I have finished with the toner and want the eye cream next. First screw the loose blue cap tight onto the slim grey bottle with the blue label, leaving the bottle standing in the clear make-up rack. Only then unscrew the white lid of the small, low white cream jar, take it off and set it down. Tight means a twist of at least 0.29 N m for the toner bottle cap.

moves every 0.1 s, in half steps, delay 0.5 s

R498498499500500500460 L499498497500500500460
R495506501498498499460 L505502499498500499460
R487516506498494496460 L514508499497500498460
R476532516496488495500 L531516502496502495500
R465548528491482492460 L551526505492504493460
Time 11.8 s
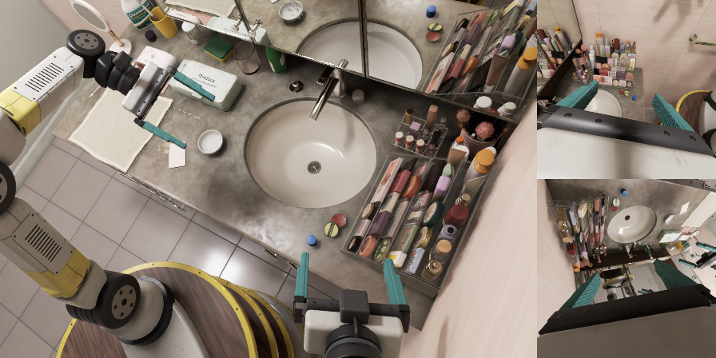C564 R490656274496567574402483510110e409615196 L416680357574552458445510417110e345619304

R454564538488476488474 L568536508489504491469
R446574542489474487500 L576540509486504489500
R446578542487472487500 L581542509486504489500
R447576541485472486500 L583542510487502487500
R455576536487472487500 L584542508487502487500
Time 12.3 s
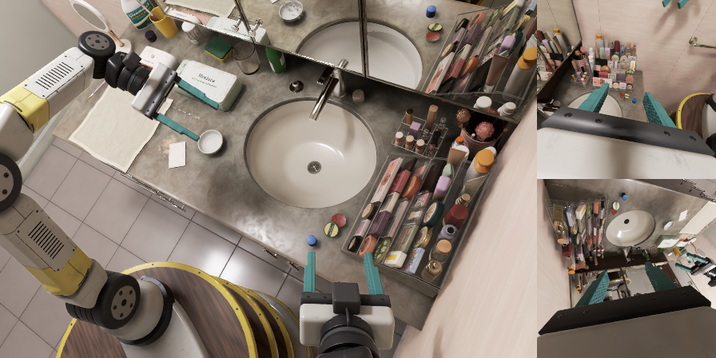C564 R487660276494569572401485505074e409615196 L420682357575550456445510417070e346620307

R463574531487470487500 L583542510486504489500
R473574526488470486500 L579538508487504490500
R480574521488470486500 L569536506489502491500
R485572517487470487500 L551526505491500492500
R488572516485472486500 L533516503494500494500
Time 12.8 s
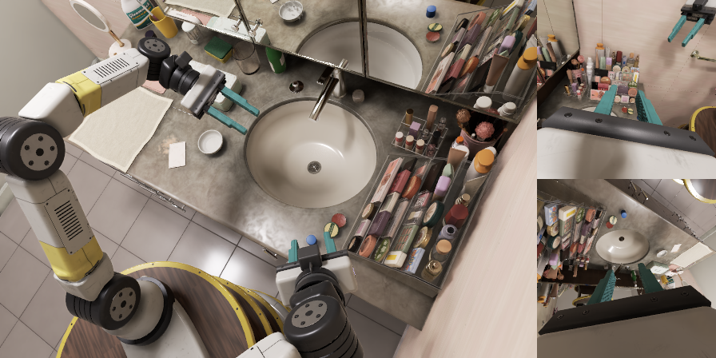C564 R473683289485579559402498479048e410615199 L444695361577534446442504419039e356630325

R488572516486472485500 L516508500
R490570517488472486500 L504502498
R490570517487472487500
R490572517487470487500 L499498497500500500500
R491572518488470486500
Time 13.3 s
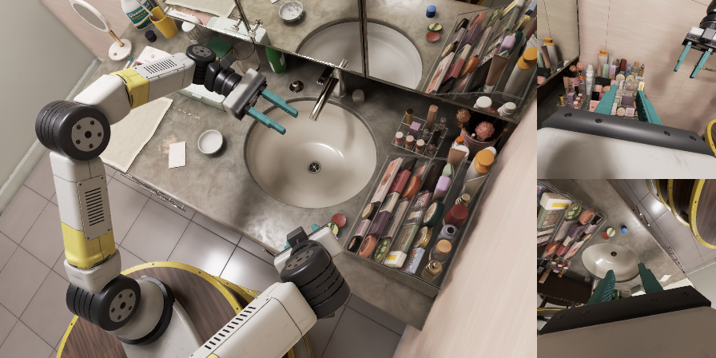C564 R467704296481588543413505451048e419617206 L463705364578522441439500420039e367644340

R491570518486472485500
R490570517486472485500
R490570517488470486500
R492572516488470486500
R492570516488472486500
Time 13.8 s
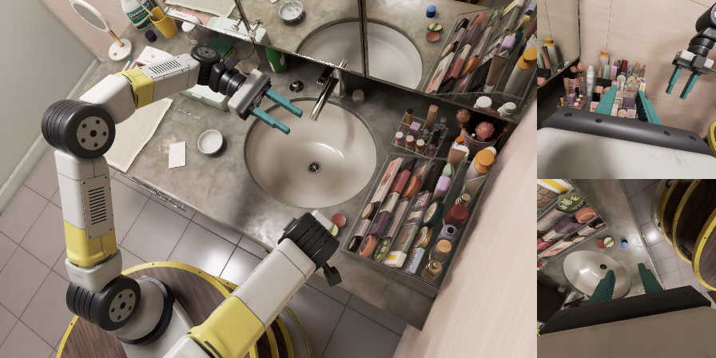C564 R464725302483595526431508428048e428621218 L464706364578521441439500420039e368646341

R492566516488474486500
R493560515488474488500
R494546510492480490500
R494530506495488492500
R497514501498494496500
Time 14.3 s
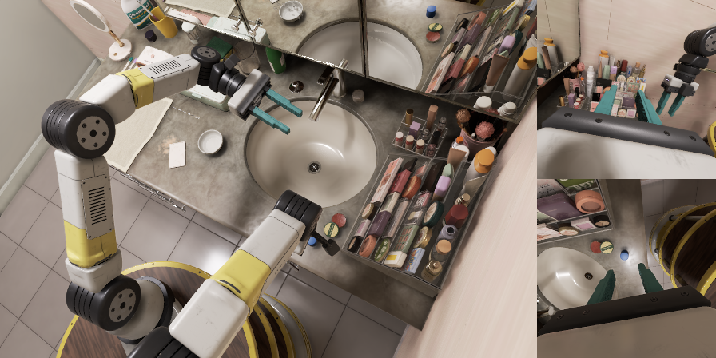C564 R462745307492599510456505411048e434627234 L464706364578521441439500420039e368646341

R501504498
hold
R499498497500500500500
hold
hold
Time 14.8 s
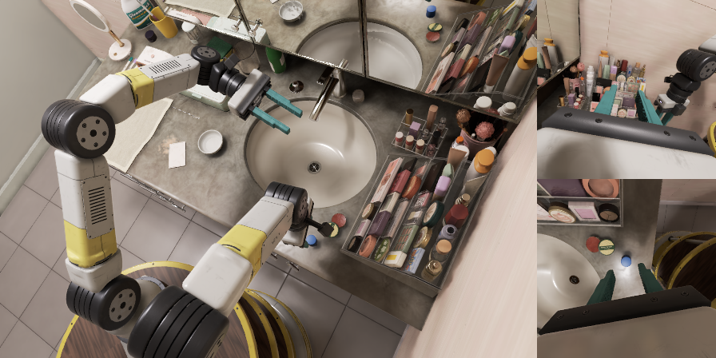C564 R460758311500600500473500404048e435633247 L464706364578521441439500420039e368646341

hold
hold
R499498495 L499496495
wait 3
R499508497
R499520497
R501534498
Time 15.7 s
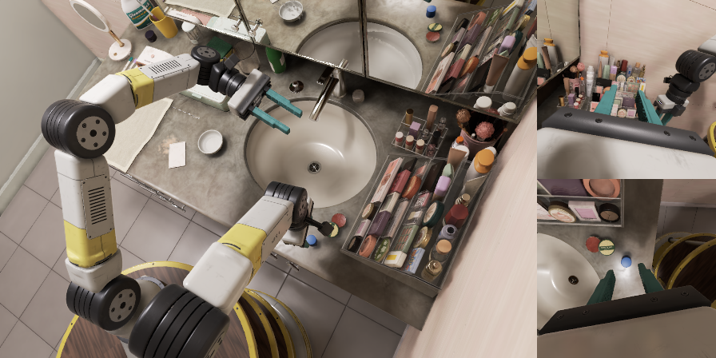C564 R460759311500600500474500404048e435634248 L464706364578521441439500420039e368646341

R501546498
R501552498e522530525
R501552498e522530525
R499542497e517526522
R499530497
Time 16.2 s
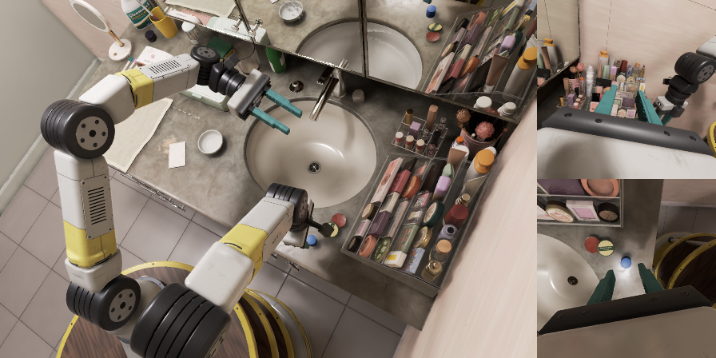C564 R460761311500600500474500404048e435635249 L464705364578521441439500420039e368646341

R499518497
R499510497
R498504499
hold
hold
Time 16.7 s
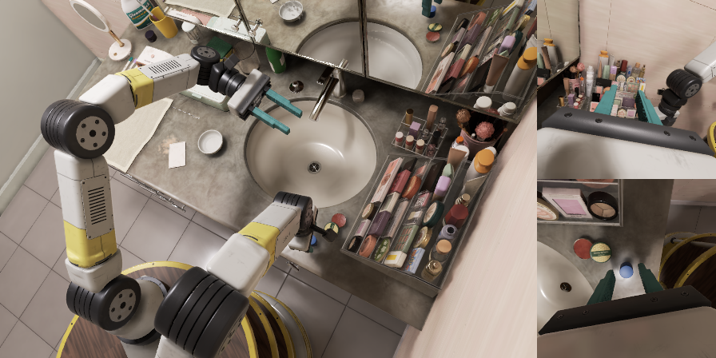C564 R461774311500600500474500404048e440641255 L464706364578521441439500420039e368646341

R501498498500500500460
R501498498500500500460
R499500497500500500460
hold
hold
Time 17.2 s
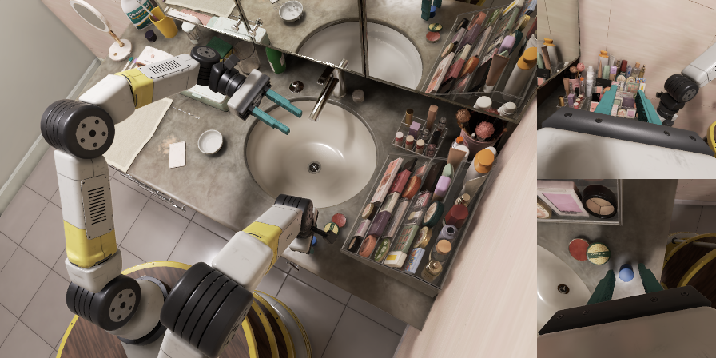C564 R461777311500600500474500404048e440643256 L464705364578521441439500420039e368646341

R499498497501500498473
hold
hold
hold
hold
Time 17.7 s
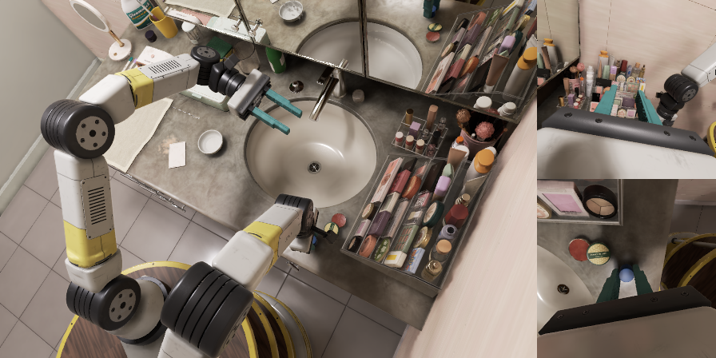C564 R461778311500600500474500404027e440643256 L464705364578521441439500420039e368646341

hold
R499486497500496500500
R499468497500492500500
R502446497498486499500
R508428495496480500500
R519416495494476499500
R534414495493472496500
R549418492493468496500
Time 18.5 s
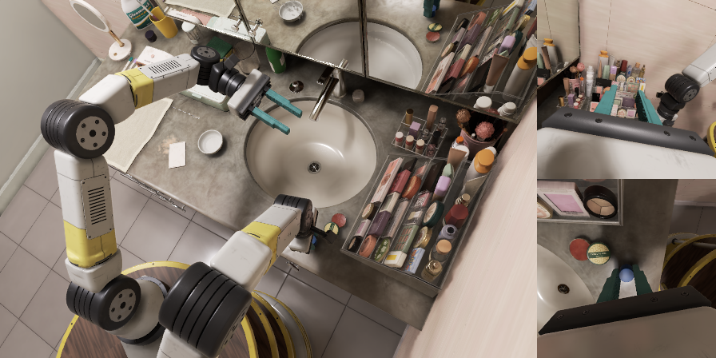C564 R461776311501600500475500403026e440642256 L464705364578521441439500420039e368646341

R562422490492466498500
R566424491492466498500
R566426491493466496500 L500498496
R568426492495466497500 L507500488
R569426490495466497500 L519504476499498497500
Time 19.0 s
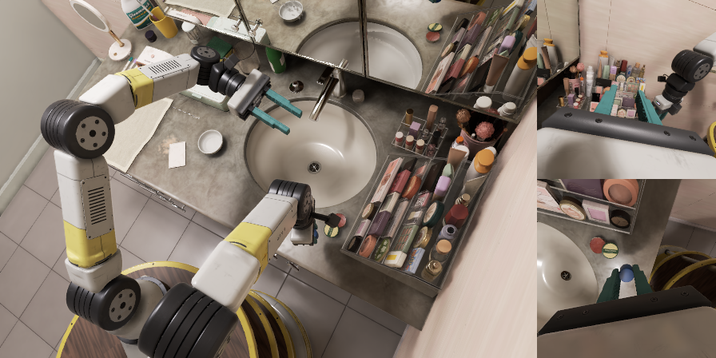C564 R465757310503600496495497400026e437635248 L464705364578521441439500420039e368646341

R569428490493466496500 L535510461498496496500
R568426492493466496500 L550514448498496496500
R568426492493466496500 L561518437498494496500
R568428492493466496500 L567520431498492496500
R569436490493466496500 L569520427499494495500
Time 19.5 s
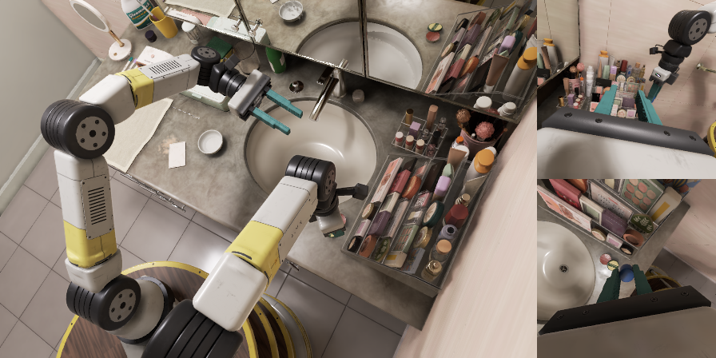C564 R483736309508599492527490404026e440634242 L465706363578521441439500420039e368646341

R570446488493468496500 L569522427497494493500
R575464487496470495500 L569522427496492495500
R578482486496474495500 L568522429498492496500
R580498483495476497500 L568522429499494495500
R580508483495478497500 L568522429497494493500
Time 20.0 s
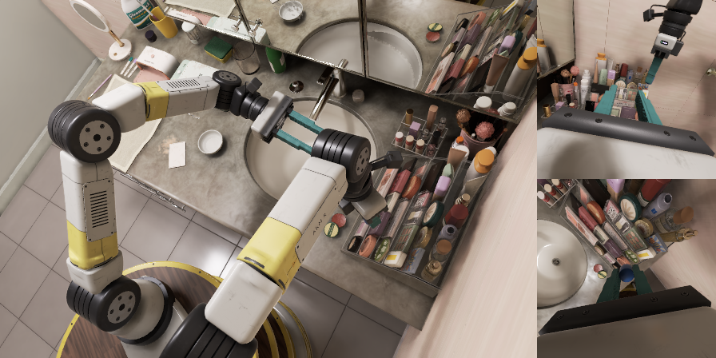C564 R503715307514598489557483419026e444637242 L480710349581516444443500417039e374645339

R576512483498480496500 L568522429496492495500
R565510485498482496500 L567520431496492495500
R545506487497486498500 L562518435499494495500
R526504492498492499500 L553516443499494495500
R512502496 L536512459
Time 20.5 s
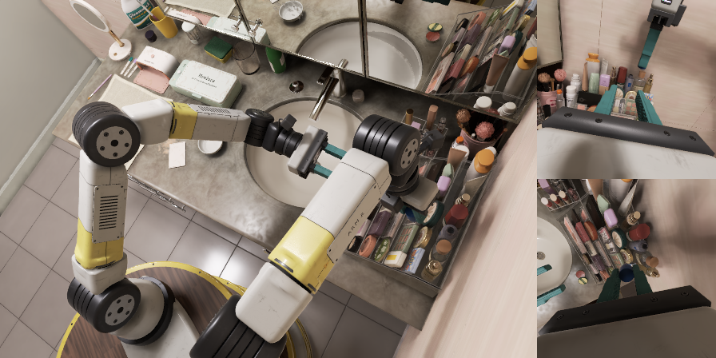C564 R524707304520597489576478439026e453645245 L500717329585510449448501414039e384649338

L522506476498498499500
R497498498 L509502489
L500500496
hold
hold
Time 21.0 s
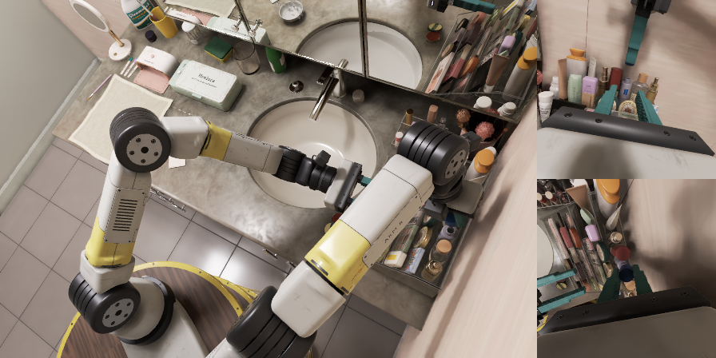C564 R540710301523597489584475451026e460656249 L518723312589504454454500411039e396656337

L498498499
hold
L497498501
R496500500
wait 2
R497498498
hold
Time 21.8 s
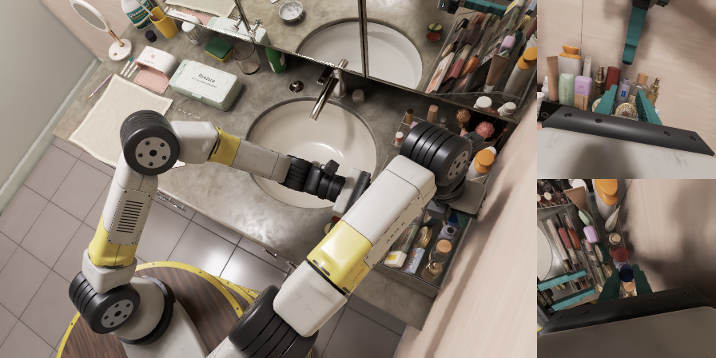C564 R541710301523597489584475451026e461656249 L521724308589503455455500411039e399658336

R493502496
R488510493499498497500
R486516492
R487522490e505494484
R493528491
R500530493
R502526497
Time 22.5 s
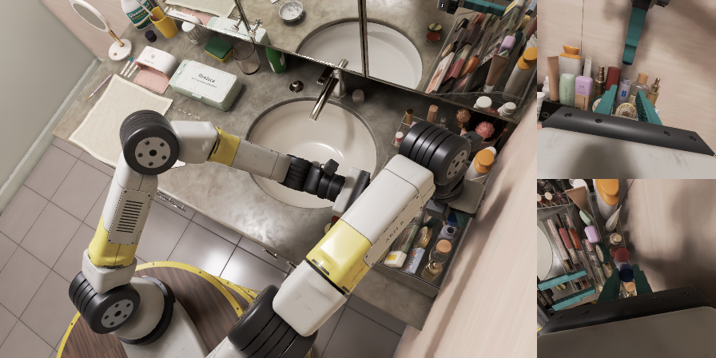C564 R540710302523597489584475451026e460656249 L521724309589503455455500411039e399658336

R503520495
R503512495
R500508496
R499508497
R499508497
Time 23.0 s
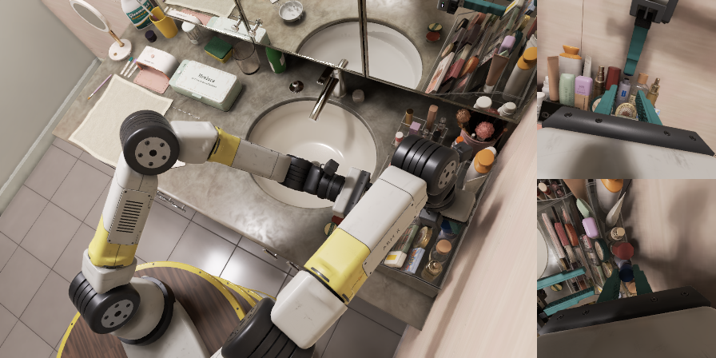C564 R539717300524596489584474452026e460652244 L521724309589503455455500411039e399658336

R497508498 L499500497
R494510499 L502502497
R490512501 L508508495
R486508503 L512512491
R484510504499500502500 L516514489501498498500
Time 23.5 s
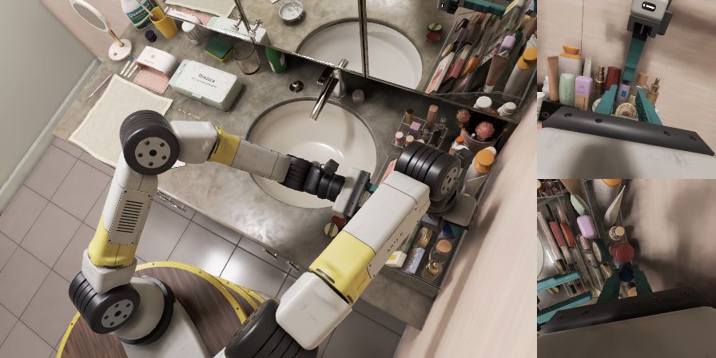C564 R540721299524596489584474452026e461653243 L521724309589503455455500411039e399658336

R482512503498500499500 L517516487
R482512503496500495500 L516514489
R483514501496500495500 L511508493
R483516501497500498500
R483516501 L499502497
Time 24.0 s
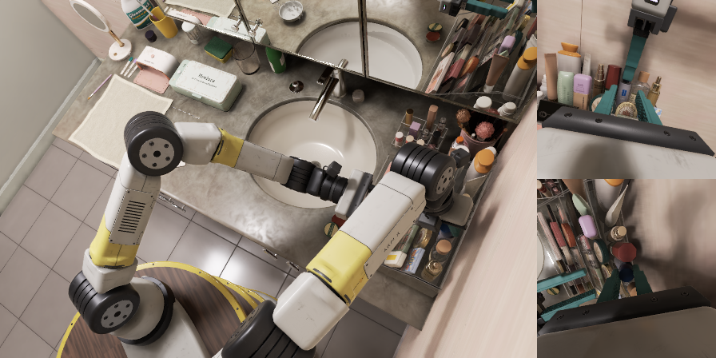C564 R539721300525596490583473452026e460652243 L523726308589503455455500411039e401660336

R486518501
R488518500
R491518499
R495518497
hold
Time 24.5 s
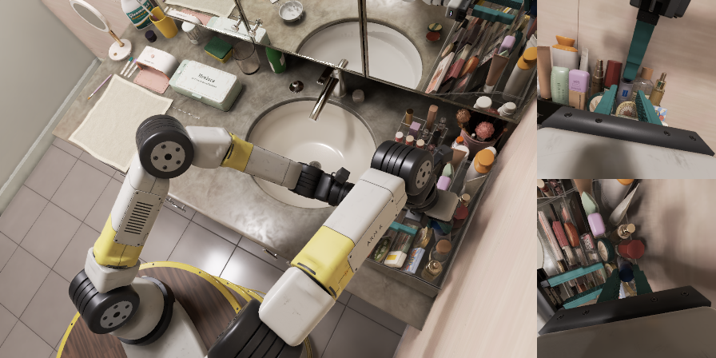C564 R535721302531594488582467453026e456648243 L527729306589503455455501411039e405664336

hold
R501516494
R504514493500500504500
R508510491501500505500
R509508489501500505500
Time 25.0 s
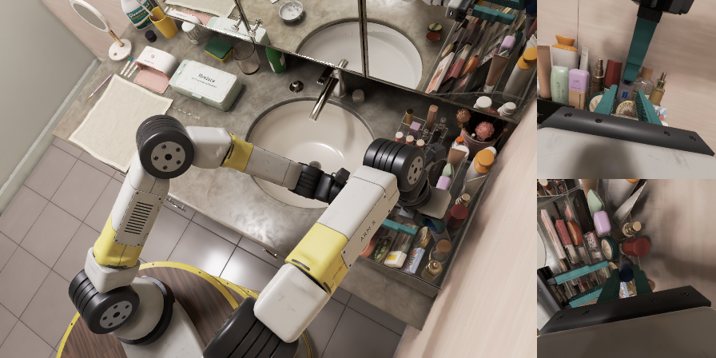C564 R533722303531594487582467453026e455647244 L527730306589503455455501411039e405664336

R511506490501500505500
R511506490500500507500
R511506490
R508506491501500505500
R507506492
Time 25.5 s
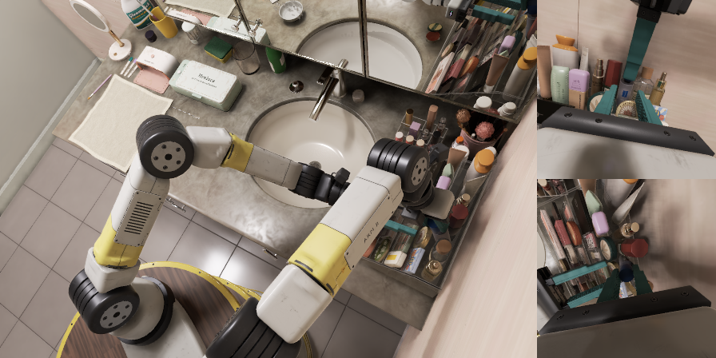C564 R534721302530595488582468453026e456648244 L527730306589503455455501411039e405664336

R507506492
R504502493501500503500
R503500495
R500496496
R499494497
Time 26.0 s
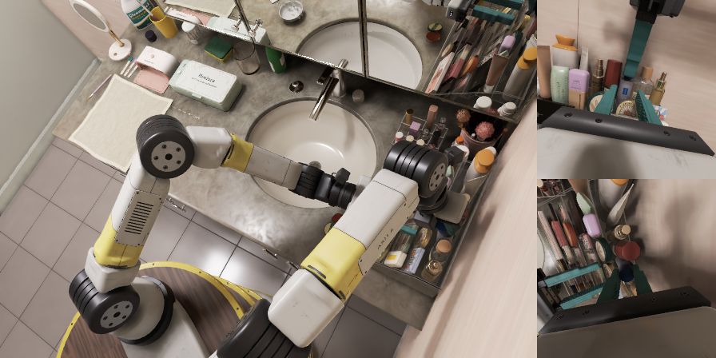C564 R538721300526596489583472452026e459651243 L527730306589503455455501411039e405664336

R498494499
hold
hold
hold
hold
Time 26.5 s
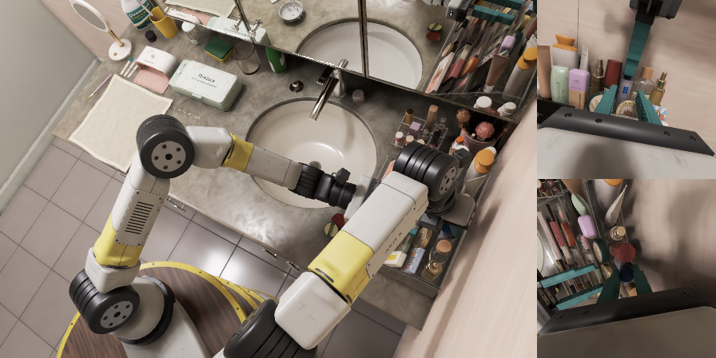C564 R539721300524596489584474452026e460652243 L527730306589503455455501411039e405664336

hold
R499496497
hold
hold
hold
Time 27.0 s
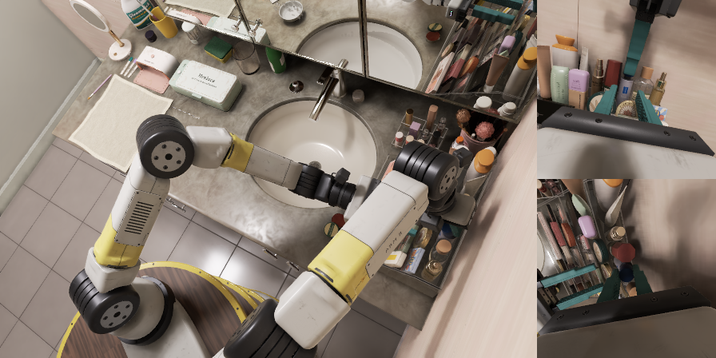C564 R539721300524596489584474452026e460652244 L527730306589503455455501411039e405664336

R498502496499502502500
R499502497
R501502498 L498498499
R502500497
R500500496
R498502496
R498502496
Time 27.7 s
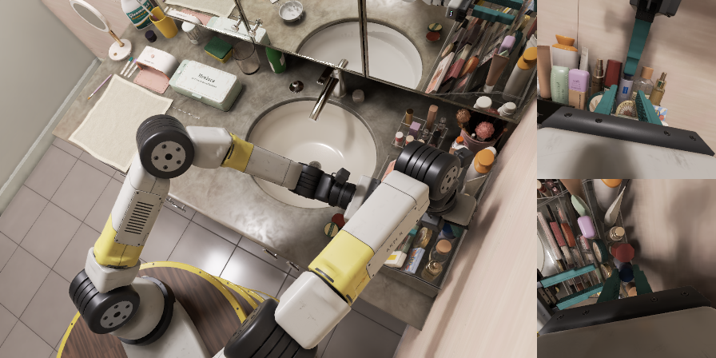C564 R540721299524597489584474452026e461653244 L527730306589503455455501411039e405664336

R497504498
hold
R496502500
hold
hold
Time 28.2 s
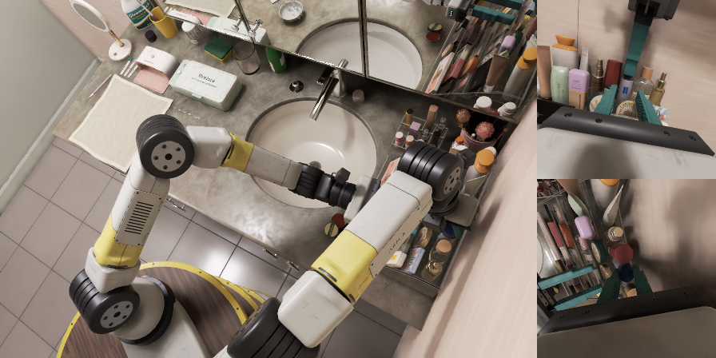C564 R540722299523597489584474451026e461654244 L527729306589503455455501411039e405664336

R498502499
hold
hold
R496502500
R490502501
